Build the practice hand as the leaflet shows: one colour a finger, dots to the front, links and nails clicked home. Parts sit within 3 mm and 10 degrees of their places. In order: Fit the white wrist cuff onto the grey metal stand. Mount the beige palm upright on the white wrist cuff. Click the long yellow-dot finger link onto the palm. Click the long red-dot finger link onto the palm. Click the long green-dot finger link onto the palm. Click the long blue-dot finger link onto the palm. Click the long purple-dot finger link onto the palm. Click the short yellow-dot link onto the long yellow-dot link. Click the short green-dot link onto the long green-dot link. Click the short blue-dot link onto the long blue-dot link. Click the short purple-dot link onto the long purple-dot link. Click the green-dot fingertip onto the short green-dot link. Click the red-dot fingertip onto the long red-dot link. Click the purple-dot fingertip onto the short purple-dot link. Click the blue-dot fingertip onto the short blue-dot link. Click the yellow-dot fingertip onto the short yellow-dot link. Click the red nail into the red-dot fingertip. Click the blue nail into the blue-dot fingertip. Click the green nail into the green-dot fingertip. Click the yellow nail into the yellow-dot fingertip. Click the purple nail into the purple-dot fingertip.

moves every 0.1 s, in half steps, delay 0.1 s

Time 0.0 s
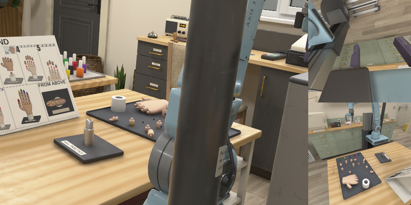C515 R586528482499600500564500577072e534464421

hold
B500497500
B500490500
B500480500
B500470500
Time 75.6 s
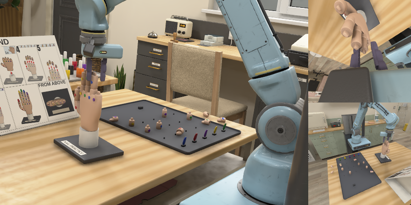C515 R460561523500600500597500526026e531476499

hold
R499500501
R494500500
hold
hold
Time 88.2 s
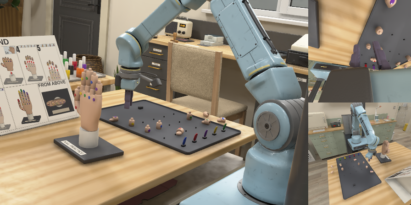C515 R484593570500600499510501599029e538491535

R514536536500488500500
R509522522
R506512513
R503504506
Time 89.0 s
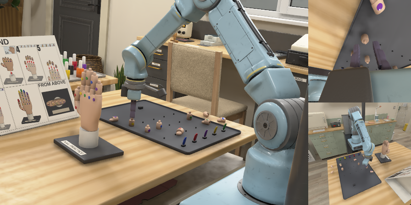C515 R488602579500600499498501600029e539498543

R500532503500502500500
R500534503
R501528504
R500516506
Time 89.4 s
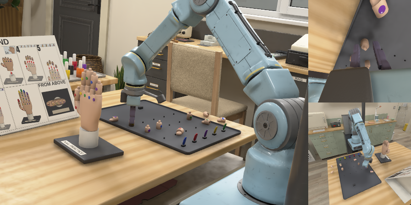C515 R488608580500600499499501600029e537501545

R500506506
hold
hold
R500500500500500500471
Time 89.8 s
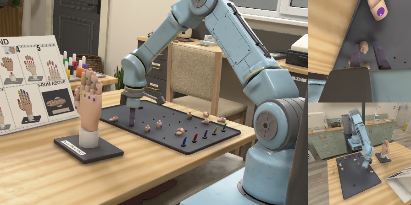C515 R487609581500600499499501600029e537502546

hold
hold
hold
hold
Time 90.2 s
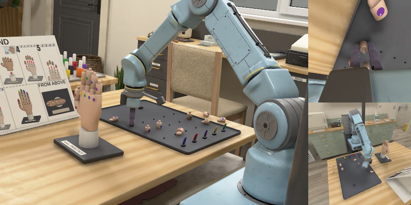C515 R487609581500600499499501600018e537502546

hold
hold
hold
R500488500
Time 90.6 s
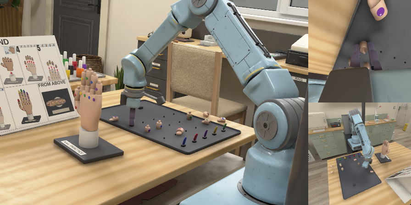C515 R487609581500600499499501600018e537502546

R500474500
R496456493500506500500
R487440482500514500500
R472426463500530500500
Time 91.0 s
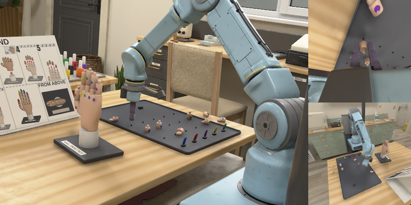C515 R487602580500600499503501600018e538499544

R459418446500546500500
R452414433500554500500
R448412428500556500500
R446410425500558500500e486462431
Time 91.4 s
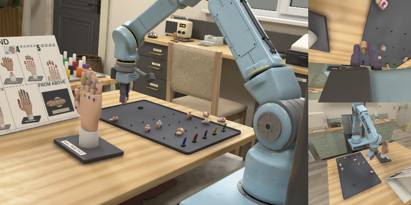C515 R478584568499600499536501593018e535489531

R444410424499558499500e487468436
R444412427499560499500
R444414427500558500500
R444416424500558500500
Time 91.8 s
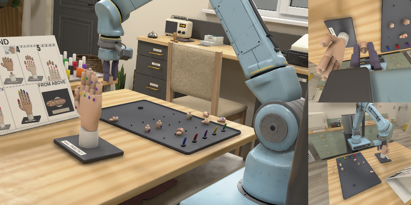C515 R466565551500600500573501568018e532482517

R446420425500556500500
R445428428500550500500
R453444437500540500500
R472488463500524500500
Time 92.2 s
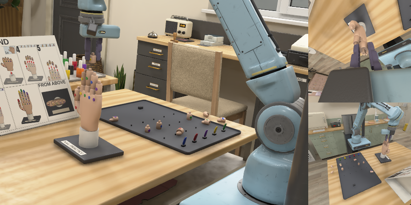C515 R455548535500600500594500535018e529479505

R487526485499510501500
R496534498
R500522500
hold
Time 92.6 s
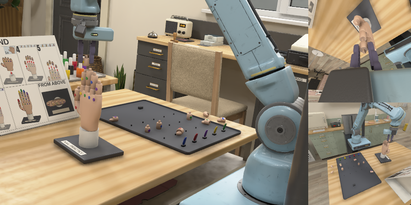C515 R452551532499600499596501527018e526480503

R500504500
hold
hold
R500504500
R500508500501500499500
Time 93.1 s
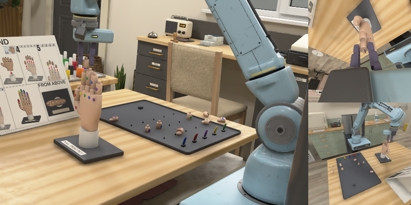C515 R452552532499600500596501528018e526480503

R501510499501496499500
R503510500500492500500
R501506501
R497504503500500500500
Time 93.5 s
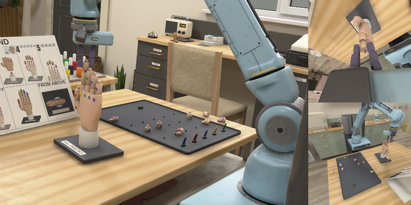C515 R452554532500600500595500530018e526480503

R497504503500508500500
R499504501500516500500
R500506500500512500500
R499508499
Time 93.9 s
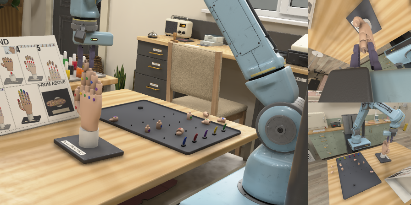C515 R452554532500600500597500525018e525481503

R500508500500496500500
R500508500500492500500
R500512500
R500514500
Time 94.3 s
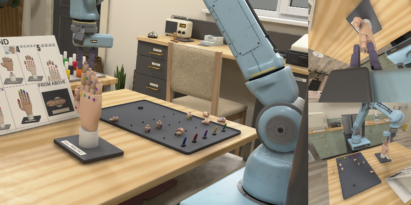C515 R452555532500600500596500527018e525481503

R500516500
hold
hold
R500506500
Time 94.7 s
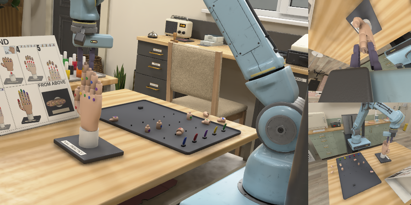C515 R452556532500600500596500527018e525481503

R501502501500500500510
R501500501500500500507
hold
hold
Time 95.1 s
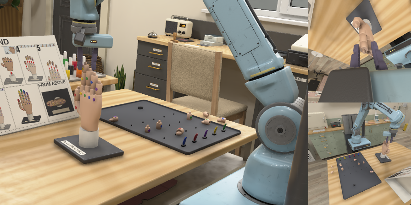C515 R452556532500600500596500527025e525481503

R500500500
R497500500
R496500498
R496500498
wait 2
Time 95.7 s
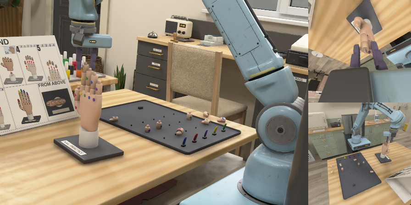C515 R451556531500600500596500527025e524481503

R500484500
R501466501
R504446504
R512442510500496500500
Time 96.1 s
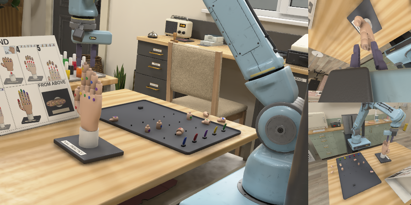C515 R451552532500600500596500527025e525481502

R541476536500486500500
R571522566500474500500
R587548581500464500500
R588554579500458500504
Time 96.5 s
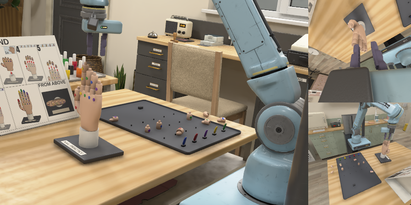C515 R459547539500600500593500537025e531478504

R587554578500456500500
R588556579499458499500
R587558578499458499500
R586558576500456500500
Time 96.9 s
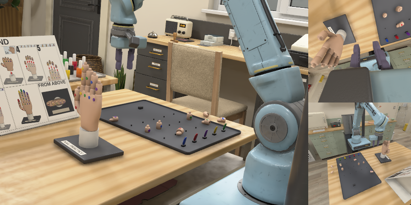C515 R478559557500600500577501564029e540476513

R587558578500456500500e537512556
R587558578501458499500e538516560
R587558578501458499500e537522558
R587560578500456500500
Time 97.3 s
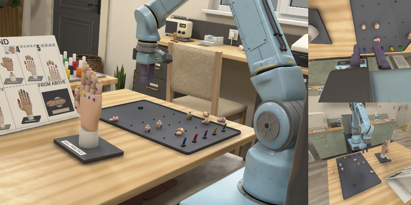C515 R497572574500600499552501585029e547479525

R587560578500456500500
R584558578501458501500
R587558578501458501500
R587558578500458500500
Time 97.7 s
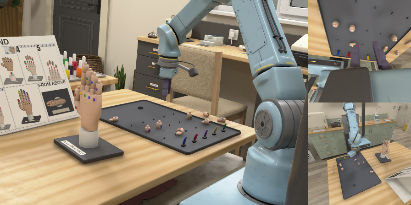C515 R515585591500600499522501598029e556486538

R579554572500464500500
R568548563500472500500
R556538549501482499500
R541528536501492499500
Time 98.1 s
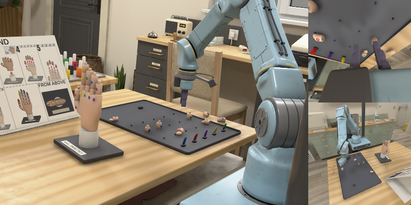C515 R532597606499600499495501600029e566495551

R526516522
R515510513
R505504506500500500500
hold
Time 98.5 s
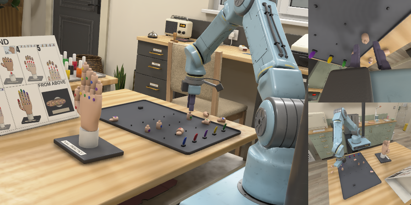C515 R539601612500600499491501600029e569500555

hold
R500500500
R500502500
R500516500
R499532501500502500500
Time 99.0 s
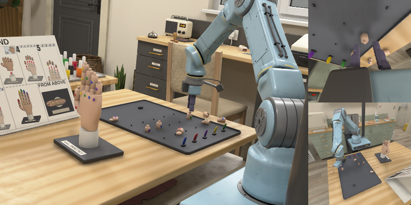C515 R539602612500600499491501600029e569500555

R498534504
R500526506
R500516506
hold
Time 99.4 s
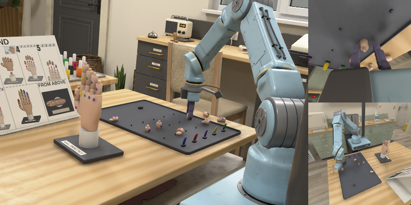C515 R539608613500600499492501600029e568504558

R500500503
R501498501501500501471
R501500501
hold
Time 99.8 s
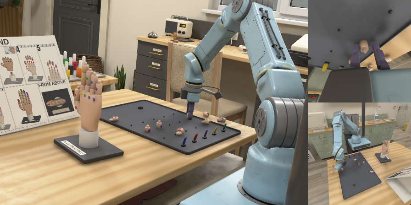C515 R539608613499600500492500600023e568504558

hold
hold
hold
hold
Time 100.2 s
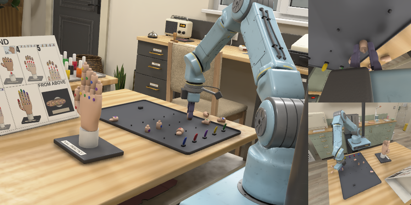C515 R539608614499600500492500600018e568504558

hold
R499490499
R497476497
R491456490500504500500
R477444478500508500500
R453436454500520500500
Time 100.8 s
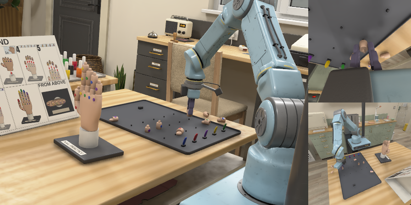C515 R538603613499600500493500600018e568501556

R434436433500530500500
R423436421499538499500
R419438417497542500500
R416438414499544501500
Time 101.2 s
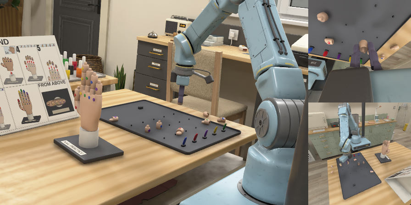C515 R525589600499600500513500599018e561490544

R418438413500544500500
R418438415499544499500
R415440415499544499500
R415440415500544500500
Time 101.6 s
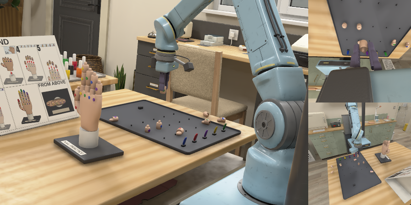C515 R508576581499600500545500589018e552480528

R416440414500544500500
R416440414499544501500
R415442415499544501500
R415442415500544500500
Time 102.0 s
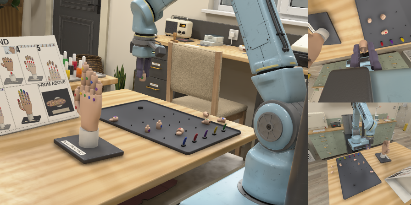C515 R490563562499600500572501570018e545475514

R415444412500544500500
R415446412499544501500
R416446414499544501500
R419454420500536500500
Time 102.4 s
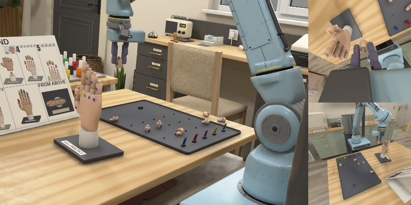C515 R471550543499600500591501542018e539474504

R430466429500526500500
R454498453499516501500
R477526478e484508504
R493532495e492506510
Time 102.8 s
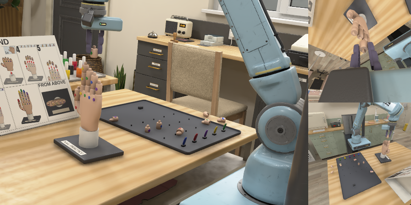C515 R457544528500600500598500522018e532476499

R499522501500500500500e495504507
hold
R500504500
hold
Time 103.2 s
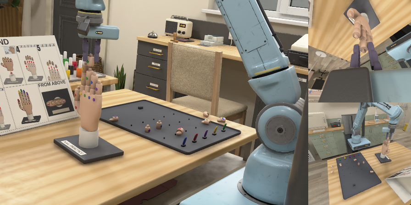C515 R456549527499600499598501521018e530477500

hold
R500504500500504500500
R500508500500506500500
R500510500500502500500
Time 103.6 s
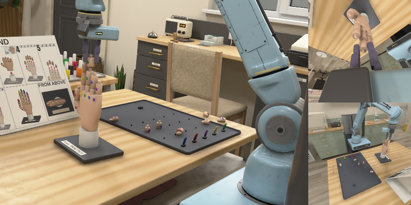C515 R456550527499600500598501520018e530477500

R503510500501494501500
R501506501
R500504503500500500500
R497504503499510499500
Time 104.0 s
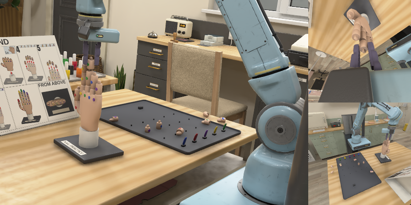C515 R456551527499600500598501522018e530477500

R499506501500516500500
R499506499500512500500
R500508497
R500510500500496500500
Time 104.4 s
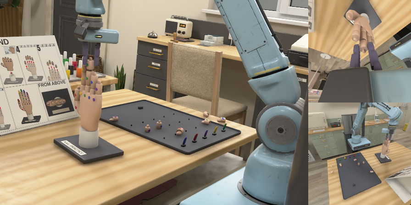C515 R456552527499600500599501514018e530477500

R500510500500492500500
R500512500500494500500
R500516500
hold
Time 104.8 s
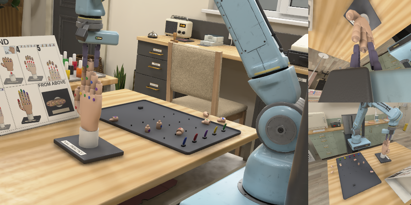C515 R456552527499600500598501517018e530477500

hold
R500508500
R500502500499500499510
R500500500499500499507
hold
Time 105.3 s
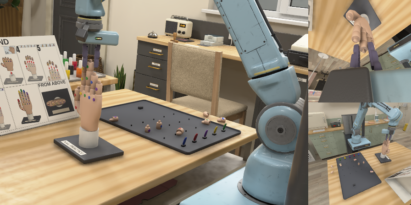C515 R456553527499600500598501518021e530477500

hold
hold
R497500500
R496500498
R496500498
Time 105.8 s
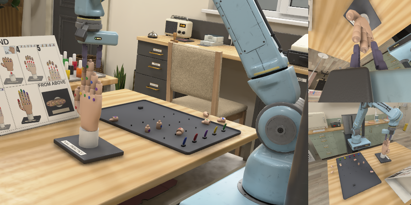C515 R455553527499600500598501517025e529477500

hold
hold
R500484500
R501466501
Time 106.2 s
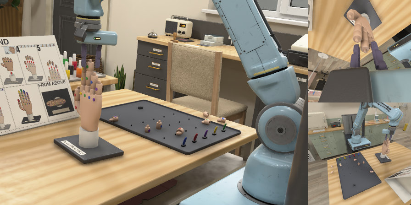C515 R455552527500600500598500518025e529478500

R504446504500496500500
R511444509500490500500
R534484529500472500500
R557536551500450500500
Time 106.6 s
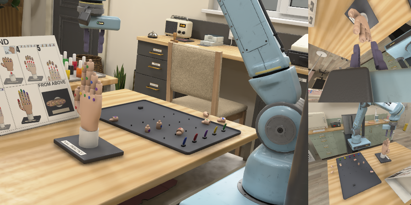C515 R457542529499600500597501523025e532476499

R565562563500438500500
R562564557500434500504
R563564554501432499500
R563564554501432499500
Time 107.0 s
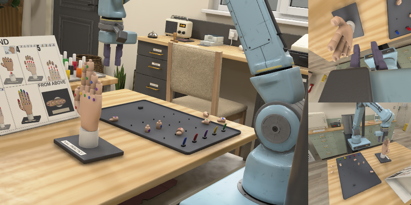C515 R471555541499600500576501565028e538474505

R561566555500432500500
R560568554500432500500
R560568554501432499500
R561566555501432499500
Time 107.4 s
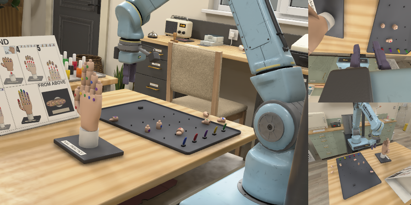C515 R484569553499600499534501594029e543476514

R561566555500432500500
R560566554500434500500
R563568554500432500500
R560566554500434500500
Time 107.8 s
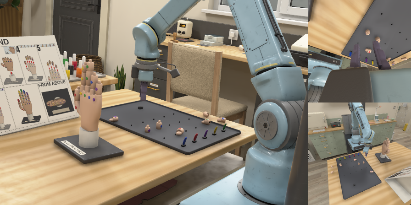C515 R497584565500600499484501599029e547480526

R558562552500438500500e535534565
R550558546500448500500
R542548537500466500500
R533536527500482500500
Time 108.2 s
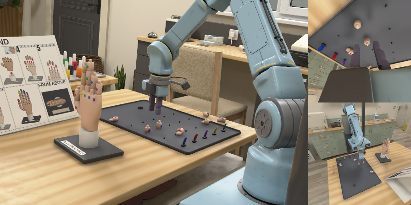C515 R508597576500600499445501583029e554487540

R523522520
R514514512501498501500
hold
hold
